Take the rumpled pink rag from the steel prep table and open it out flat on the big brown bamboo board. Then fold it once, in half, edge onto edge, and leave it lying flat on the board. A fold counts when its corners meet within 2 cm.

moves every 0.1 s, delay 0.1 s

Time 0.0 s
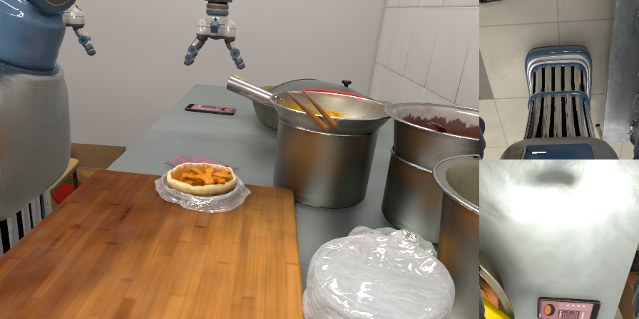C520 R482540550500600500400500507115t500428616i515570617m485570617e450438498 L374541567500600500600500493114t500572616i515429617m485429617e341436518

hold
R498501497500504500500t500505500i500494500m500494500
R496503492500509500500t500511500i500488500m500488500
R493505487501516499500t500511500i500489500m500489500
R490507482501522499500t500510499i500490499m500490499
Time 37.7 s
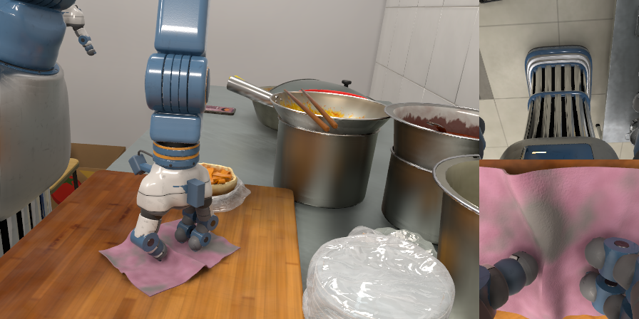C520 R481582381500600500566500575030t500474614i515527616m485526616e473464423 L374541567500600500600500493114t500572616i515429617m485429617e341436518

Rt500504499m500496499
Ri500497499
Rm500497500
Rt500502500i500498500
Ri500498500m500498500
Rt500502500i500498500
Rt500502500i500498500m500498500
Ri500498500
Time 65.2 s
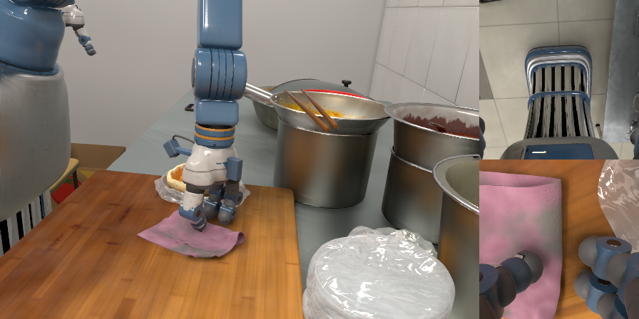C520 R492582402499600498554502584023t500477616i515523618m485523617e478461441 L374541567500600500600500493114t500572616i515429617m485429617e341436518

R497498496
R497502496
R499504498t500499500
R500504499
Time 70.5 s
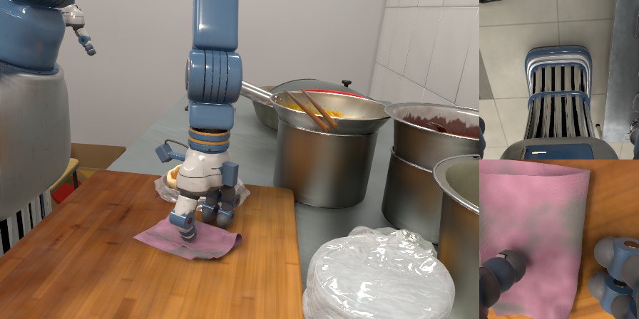C520 R490582397499600498550503586047t500464616i515534617m485534617e478462437 L374541567500600500600500493114t500572616i515429617m485429617e341436518

Ri500501501
hold
Ri500500501m500500501
R500503500499500501500t500506500i500494500m500494500
R500503500498500501500t500512500i500489500m500489500
R500504500498500501500i500489500m500489500
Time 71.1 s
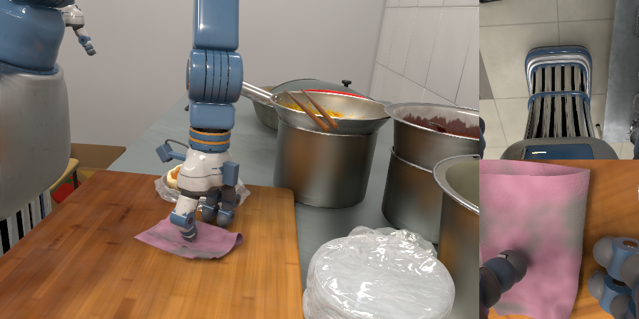C520 R490582397498600497550503586043t500466616i516532617m485532617e478462437 L374541567500600500600500493114t500572616i515429617m485429617e341436518

R499504500t500505500i499496500m500496500
R499504501499500501500t500504498i499497499m500497499
R500503502t500507497i500494498m500494498
R501503502t500509496i500492498m500492498
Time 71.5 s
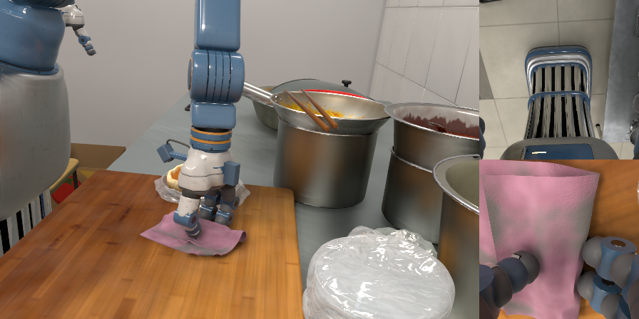C520 R490582397498600496550505586027t500475615i515525616m485525616e478463439 L374541567500600500600500493114t500572616i515429617m485429617e341436518

hold
R500502501t500505498
R500501501t500503499i500497499m500497499
Ri500497499m500498499
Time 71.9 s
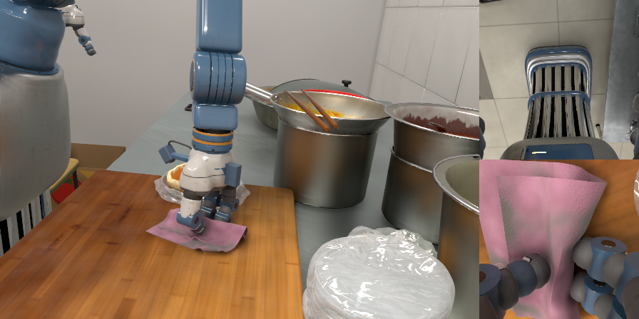C520 R491583398498600495550505586013t500483612i515518615m485518615e479463439 L374541567500600500600500493114t500572616i515429617m485429617e341436518

Rt500502500m500498500
Rt500502500m500498500
hold
Ri500499500
hold
R500499500i500499501
Rt500500501
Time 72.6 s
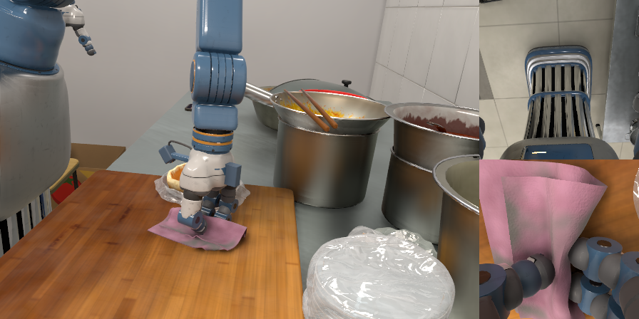C520 R491583398497600495550505586007t500485612i515515614m485515614e479463439 L374541567500600500600500493114t500572616i515429617m485429617e341436518

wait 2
Rt500501500m500499500
Ri500499500
hold
Rt500501500m500499500
hold
Ri500499500m500499500
Rt500501500
Rm500499500
R500499500
Rt500501500i500499500m500499500
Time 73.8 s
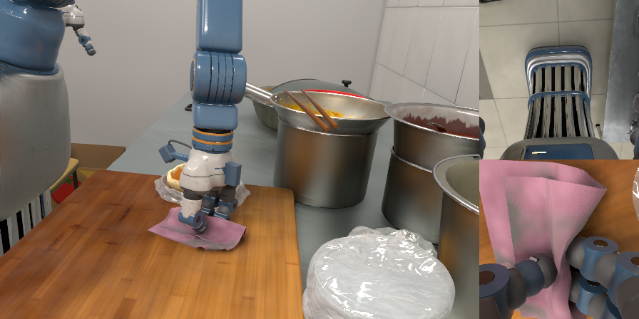C520 R491583398497600495550505586004t500487612i515514615m485514615e479463439 L374541567500600500600500493114t500572616i515429617m485429617e341436518

R500499500
R500497500m500499500
R500496500t500501500i500499500
R500495500m500499500
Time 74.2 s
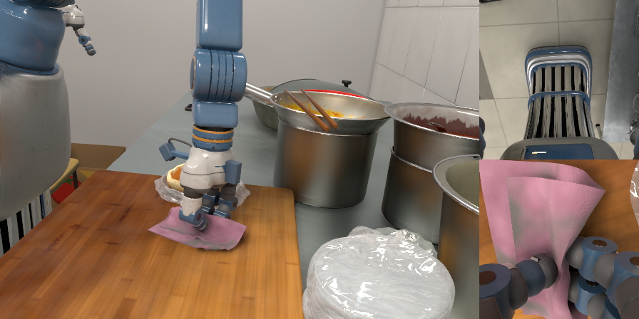C520 R491582398497600495550505586003t500488613i515513615m485513615e479462440 L374541567500600500600500493114t500572616i515429617m485429617e341436518

R500493499
R499490498501500499500t500501500i500499500m500498500
R498487498502500499500
R498485497503500499500i500498499
